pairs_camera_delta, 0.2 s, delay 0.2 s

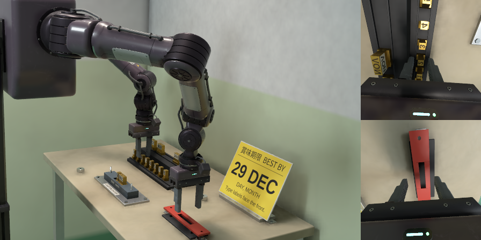R 23 250 1475, -5 97 25, -86 8 -50, 58. L -143 130 1949, -5 97 24, -87 8 -49, 30. Base. Camera 1513, 5 -97 -24

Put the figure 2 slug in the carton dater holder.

R: position x=+0 y=+0 z=+0 | L: position x=-1 y=+12 z=+4 rotation rx=+0.1 ry=+0.0 rz=-0.1 | base forward=+0 left=+0 turn_left=+0.0
